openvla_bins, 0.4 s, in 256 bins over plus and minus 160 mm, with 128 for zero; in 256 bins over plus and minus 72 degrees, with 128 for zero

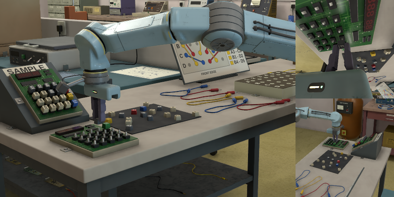R -133 44 1297, 2 98 21, -67 -15 73, 15. Camera 1259, -2 -97 -23

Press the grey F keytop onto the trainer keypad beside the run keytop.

129 142 132 128 129 129 0
